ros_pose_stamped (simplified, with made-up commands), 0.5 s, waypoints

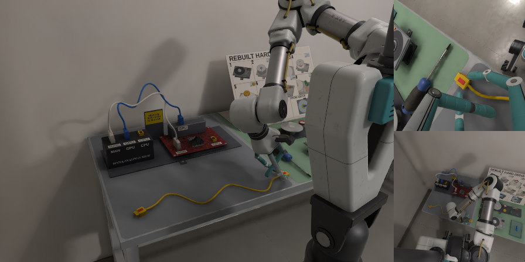R 298 -163 29, -6 -57 -82, 9 81 -58, 55, tips 0 53 155, 21 12 199, -21 13 200. Base. Camera -228 540 607, 73 -50 -47, -57 -82 1
pose: {position: {x: 0.2983, y: -0.1632, z: 0.0288}, orientation: {x: -0.054, y: -0.952, z: 0.301, w: 0.017}}
gripper: {position: 0.0554}
thumb: {thumb_x: 0.0000, thumb_y: 0.0532, thumb_z: 0.1547}
index: {index_x: 0.0212, index_y: 0.0120, index_z: 0.1995}
middle: {middle_x: -0.0212, middle_y: 0.0125, middle_z: 0.1997}
base: {forward: 0.0000, left: 0.0000, turn_left: 0.000}

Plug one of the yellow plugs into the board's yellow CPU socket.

pose: {position: {x: 0.2969, y: -0.1690, z: 0.0206}, orientation: {x: -0.054, y: -0.952, z: 0.301, w: 0.016}}
gripper: {position: 0.0479}
thumb: {thumb_x: 0.0000, thumb_y: 0.0530, thumb_z: 0.1554}
index: {index_x: 0.0142, index_y: 0.0080, index_z: 0.1995}
middle: {middle_x: -0.0142, middle_y: 0.0085, middle_z: 0.1997}
base: {forward: 0.0001, left: 0.0001, turn_left: 0.000}
